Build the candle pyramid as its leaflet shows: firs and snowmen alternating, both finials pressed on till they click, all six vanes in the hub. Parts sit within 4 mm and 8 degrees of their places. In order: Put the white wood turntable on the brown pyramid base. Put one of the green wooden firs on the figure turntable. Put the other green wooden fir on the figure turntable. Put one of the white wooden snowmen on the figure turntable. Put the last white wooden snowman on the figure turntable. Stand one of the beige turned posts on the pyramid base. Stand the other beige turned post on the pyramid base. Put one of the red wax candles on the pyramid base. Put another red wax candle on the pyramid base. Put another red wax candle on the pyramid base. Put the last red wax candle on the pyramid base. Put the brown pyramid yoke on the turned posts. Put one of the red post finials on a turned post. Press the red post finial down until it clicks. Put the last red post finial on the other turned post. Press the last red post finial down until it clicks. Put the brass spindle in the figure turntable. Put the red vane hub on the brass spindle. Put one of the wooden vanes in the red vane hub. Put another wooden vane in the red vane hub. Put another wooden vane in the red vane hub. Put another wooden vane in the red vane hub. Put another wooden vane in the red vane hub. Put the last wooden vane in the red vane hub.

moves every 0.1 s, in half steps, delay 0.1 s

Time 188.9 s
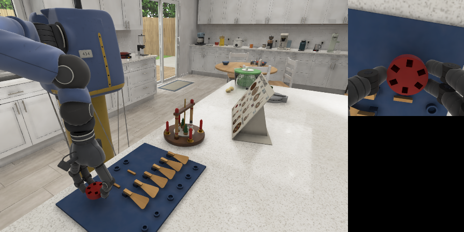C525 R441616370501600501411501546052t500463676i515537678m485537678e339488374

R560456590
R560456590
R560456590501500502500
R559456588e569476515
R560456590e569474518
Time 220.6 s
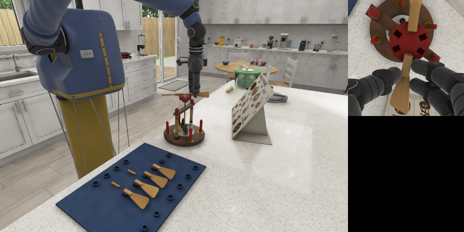C525 R524573474502600509499491600013t500482677i515517678m485517678e424454424

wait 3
Ri500501500
Rm500501500
hold
hold
R499488503
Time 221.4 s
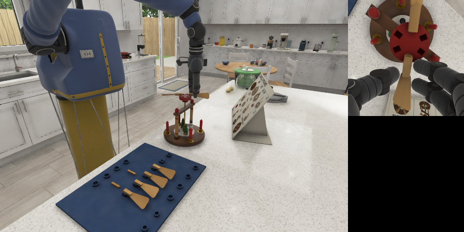C525 R524573474502600509499491600018t500479677i515520678m485520678e424454424

R498474501500502500500
R493460490500504500500
R483458475498506501500t500497500i500503500m500503500
R468480447498510504500e467486477
R455506421498514504500e461502461
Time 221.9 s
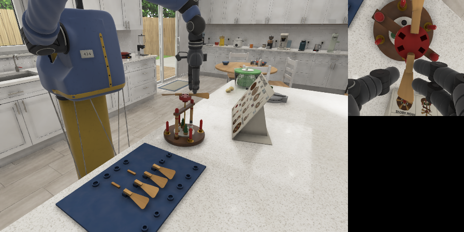C525 R521566470502600509502491600021t500478677i515521678m485521678e418450421

R450522406499518503500e452514448
R448528404499520503500
R447530406498520504500
R449530409498518504500
R450532410498518504500e458524456
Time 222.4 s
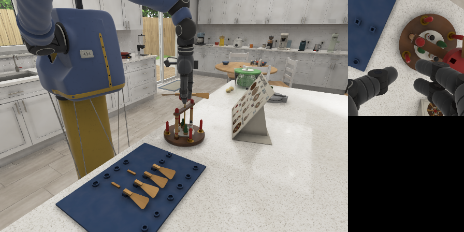C525 R508572445501600508518492598024t500476677i515523678m485523678e404455407

R450536410498516504500e459520462
R452540414498516504500
R452548416498516504500
R455554421498516504500
R459562426498514504500e476540468
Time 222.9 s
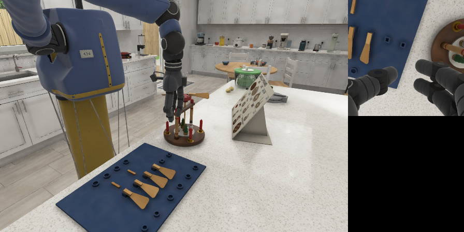C525 R496584421499600507533494594024t500476677i515523678m485523678e393462396

R464566435498514504500e483542473
R469574444499512503500e486548473
R474580455498510501500
R478586464498508501500
R484586477
